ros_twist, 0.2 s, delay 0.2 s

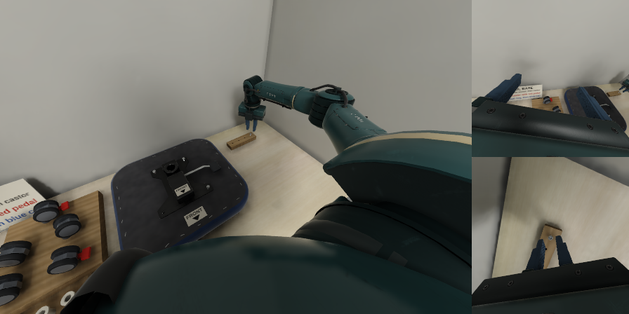R 578 -453 67, 6 -9 -99, -84 -55 0, 23. L 400 389 515, 88 -25 -41, -30 -95 -7, 110. Base. Head -34 46. Camera 96 -44 519, 58 -38 -72, -55 -83 0

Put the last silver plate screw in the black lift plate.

right_twist: {linear: {x: 0.005, y: -0.010, z: -0.079}, angular: {x: 0.00, y: 0.00, z: 0.00}}
right_gripper: {position: 0.023}
left_twist: {linear: {x: 0.000, y: 0.000, z: 0.000}, angular: {x: 0.00, y: 0.00, z: 0.00}}
left_gripper: {position: 0.110}
cmd_vel: {linear: {x: 0.000, y: 0.000}, angular: {z: 0.00}}
head: {pan: 0.00, tilt: 0.00}
